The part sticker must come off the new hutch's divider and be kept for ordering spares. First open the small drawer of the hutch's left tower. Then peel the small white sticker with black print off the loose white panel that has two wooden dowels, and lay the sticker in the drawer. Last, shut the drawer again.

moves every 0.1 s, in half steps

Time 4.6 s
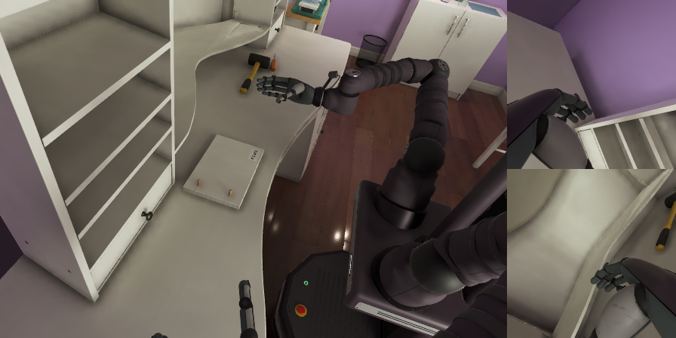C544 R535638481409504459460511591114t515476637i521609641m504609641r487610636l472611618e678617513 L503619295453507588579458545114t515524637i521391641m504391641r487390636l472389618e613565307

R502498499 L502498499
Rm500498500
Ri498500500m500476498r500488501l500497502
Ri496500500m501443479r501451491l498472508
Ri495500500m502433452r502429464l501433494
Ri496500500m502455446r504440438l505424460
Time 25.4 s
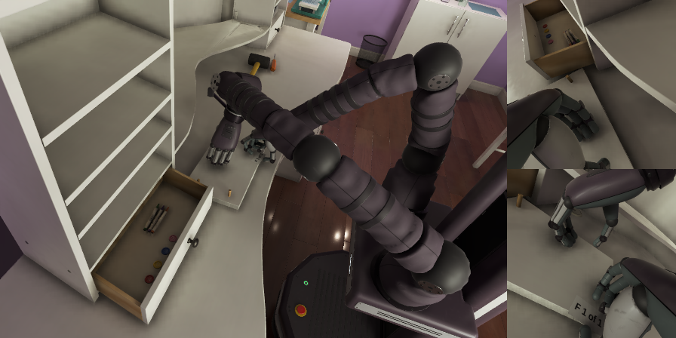C544 R534691459496600502409495542022t515515621i515568621m506535580r491532570l478532562e612571415 L498683455490591540525464590038t515485639i521432641m504432640r487430636l473428621e553612377

hold
Ri500496501
Rt500498500i500496501
hold
Ri500497502 Lm500498501
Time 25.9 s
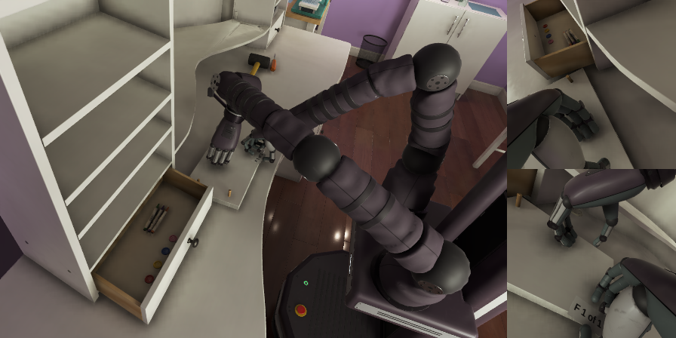C544 R534691459496600501409496542019t515515622i516563621m506535580r491532570l478532562e611571415 L498683455490591539525464590038t515485639i521432641m504432640r487430636l473428621e553612377

R505506496i500497502
Ri500497502
Ri500497502
Ri500501501
Rt500503500i500499501m500500498r500501498l500500499 Lm500498501
Rt500504499i500498500m500500496r500500496l500500497
Rm500500496r500500496
Rt500503500m500500496r500500496l500500497
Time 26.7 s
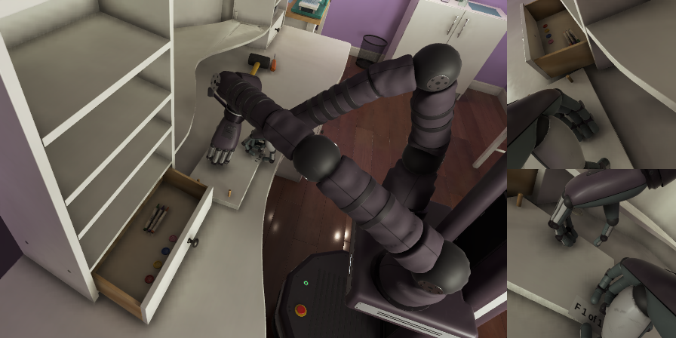C544 R534691459497600501409496542015t515518621i516560620m507535576r491532567l478532560e611571415 L499683455490591540525464590038t515485639i521432641m504432640r487430636l473428621e553612377

Rt500503500i500498501m500500496r500501496l500501497
Rm500500496l500501497
Ri500498501m500500496r500501497l500501497
Rm500500496r500501497l500501497
R500506500m500501497
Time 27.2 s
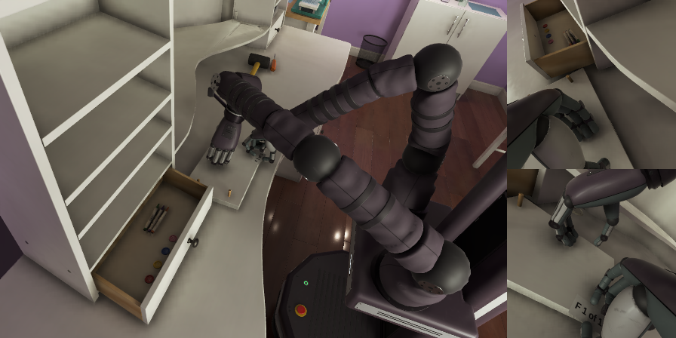C544 R534691458497600501409497542013t515519621i516559620m507535570r491534561l478533555e612571414 L499683455490591540525464590038t515485639i521432641m504432640r487430636l473428621e553613377

Rr500502498l499501498 Lm500497501
Rm500501499l499501499
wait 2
R500500500
R500492500
R500486500
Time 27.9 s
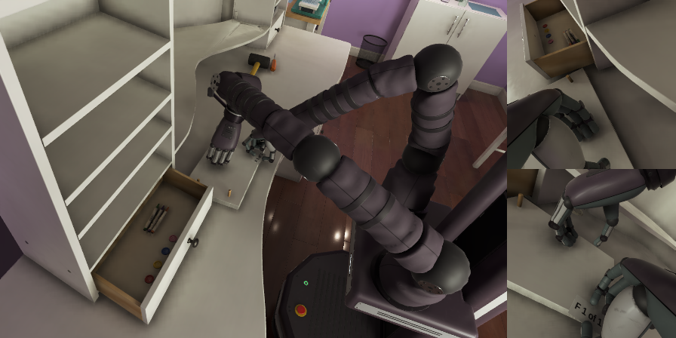C544 R534691459497600501409497542012t515520621i516558621m507536568r491536560l477534553e612571414 L498683455490591540525464590038t515485639i521432641m504432640r487430636l473428621e553613377

R502478499t500503500i500496500
R502472499t500503499
R502470499t500504499i500497500
R500470500t501504499i501497500
R500470500t501504499
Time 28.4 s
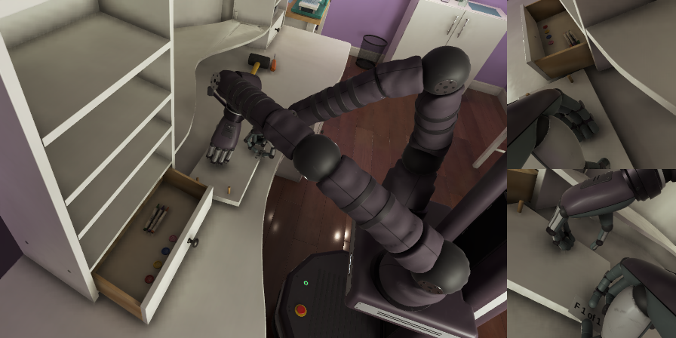C544 R534686459497600501409497542007t515523623i517553621m507536568r491536560l477534553e614570411 L498683455490591539526464590037t515485639i521432641m504433640r488432635l473428621e553612377

R500476500t501505498i501497500 Lm499495503
Rt501505498i500497500
Rt501505497i500497499 Lm499494503r499497502
Rt501505497i500497499
R502498499t501506497i500497500 L502498499500500500500m499493503
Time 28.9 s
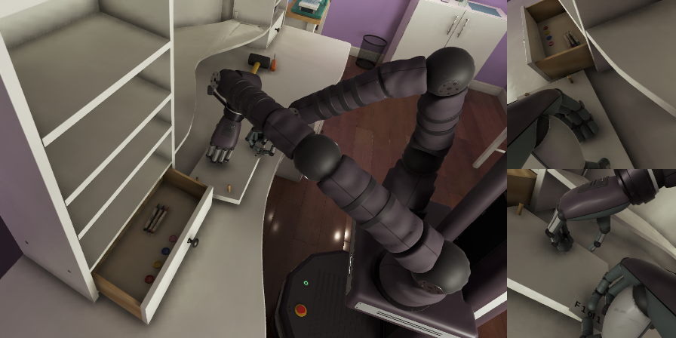C544 R535684459497600501409497542002t515526623i518549621m507536568r491536560l477534553e616570410 L498682455490591539526464590037t515485639i521432641m504433640r488433635l473428621e553612377

Lm499493502r499496502
Rt501505497i500498500 Lm499493502r499496502
Rt501505498i500498500
Rt501505498i500498500
Rt501505498i500497500 Lm500496501
Rt501505497 L502500496
R500492497501498502500t501506497i500497499 L499484487501500502500m500497500
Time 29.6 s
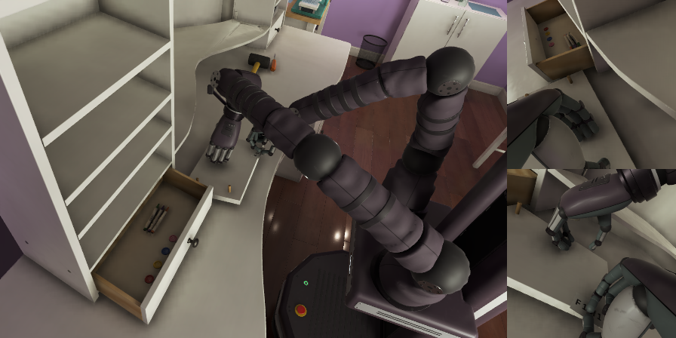C544 R535684459497600501409497542000t516530623i518546622m507536568r491536560l477534553e616570410 L498681455490592539526464590039t515485639i521432641m504429642r487430636l473428621e553612377

R500486494501494502500 L496462471500500503500
R502476490501488504500i500497499 L490430453500500506500m500500499
R502466485502482506500t501504499 L490410434499500508500m500504499r501501499
R501452477502476509500 L499412413501500510500r501502499
R498446470504470510500 L512428399501500513500
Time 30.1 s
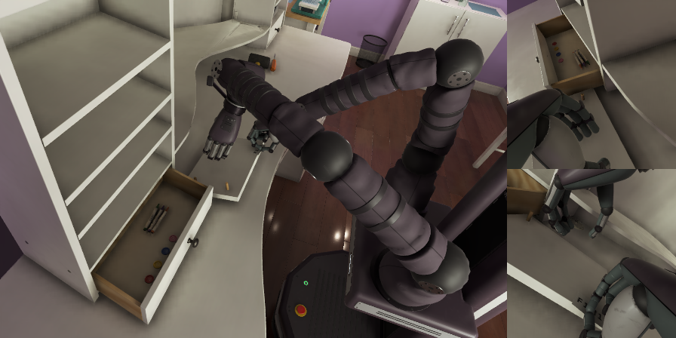C544 R534679456494600502406493532000t516532622i518544622m507536567r491536560l477534553e622566414 L496668444486591539528466590039t515485639i521432641m504430641r488430636l473428621e554601366

R487446458503464513500t502505498 L527452386500500516500
R477450446505460514500 L537472382499500517500m500501500
R462460430505458514500 L543484377497498518500
R453470419505458514500 L545488378497498518500
R445474413503458516500 L542490375497500518500
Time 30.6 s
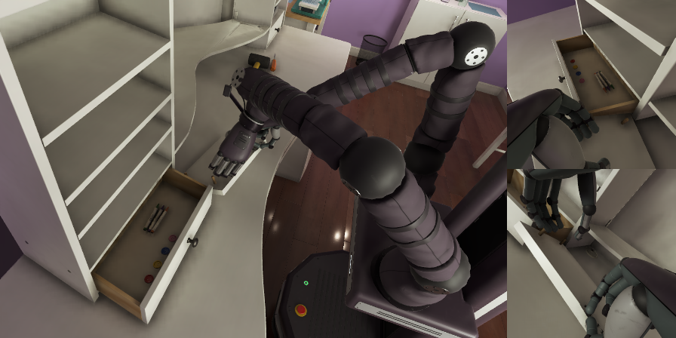C544 R530670447484599503401484504000t507527625i518543621m507536567r491536560l477534553e631561429 L502660418473588539532470590038t515485639i521432641m504432641r488430636l473428621e563584341

R436472399503456516500i500498500 L538492373499500517500
R428472385503454516500 L530496367499500517500
R503502500499504498500 L494502508500500497500
R501502502499504498500 L481504551
hold
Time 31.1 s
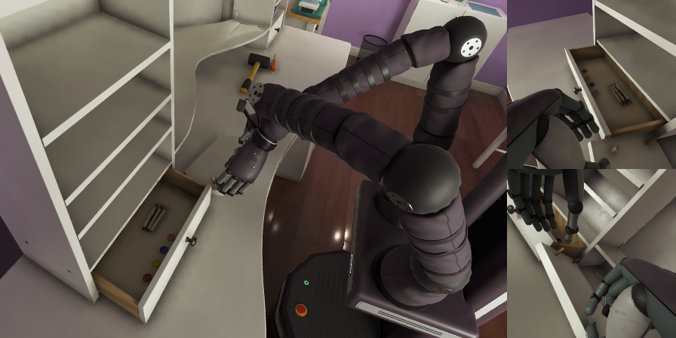C544 R524668438479598502403479487000t512531625i518542622m507536567r491536560l477534553e630561435 L505660407468586539534472590038t515485639i521432641m504432641r488430636l473428621e571578332

Rt505507495i500500499
hold
R511496509t502504498i500499499 L508496512
Rt502503499i500499500m500500502r500499501l500500501 L505498503500502503500
R505498506m500500503r500499502l500500502 L503500479500500506500
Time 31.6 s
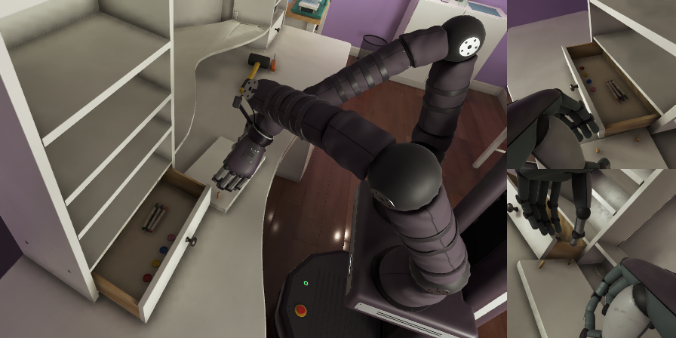C544 R525668440479598502403480488000t516533622i518544622m507536568r491535560l477534554e630561436 L505660409469587539534472590038t515485639i521432641m504432641r488430636l473428621e569579333

Rr500499503 L498502443499500508500
R500498494m500500503l501499502 L495504409501500513500
L493506386499500517500
R500498497 L494506375499500520500
R500498500m500500501 L495506374499498520500
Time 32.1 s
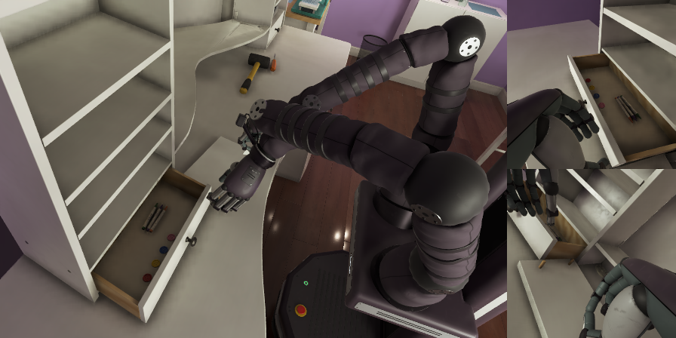C544 R524668440480598502403480488000t516533622i518545622m507536571r491534563l478533556e630561436 L503661390460583539536476590038t515485639i521432641m504432641r488430636l473428621e580573323

R496496495501496502500 L497506375499498520500
R488492486501492502500 L495506376499500520500
R476484476503484503500 L495506376497500518500
R463478464503476503500 L494510378497500518500
R451472453504468505500 L490520386499500517500
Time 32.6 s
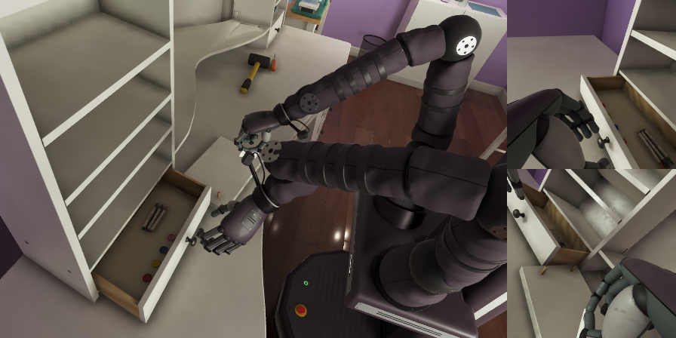C544 R520666436478598502404479479000t516533622i518545622m507536572r491534563l478533556e628562438 L500662362448576538539482590038t515485639i521432641m504432641r488430636l473428621e596567315

R443468444504464505500 L484536403500500516500
R437466438504462505500 L475556432499500511500
R436468434504460502500 L472566458499498508500
R435474429504460499500 L475560477
R438482427505460496500 L482542486498498504500
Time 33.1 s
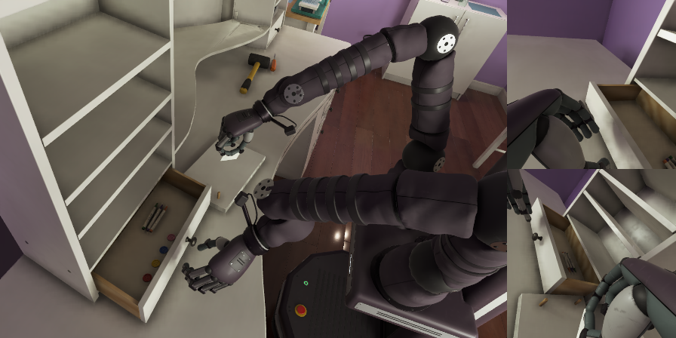C544 R506660422477597500415480452000t516533622i518545622m507536572r491534563l478533556e618566443 L494674348442572538541485590038t515485639i521432641m504432641r488430636l473428621e591570313

R440490422506462495500 L492520494
R441496421506462492500
R443504417506464489500e418548461 L501500502
R443508417507466486500
R445510416508466485500
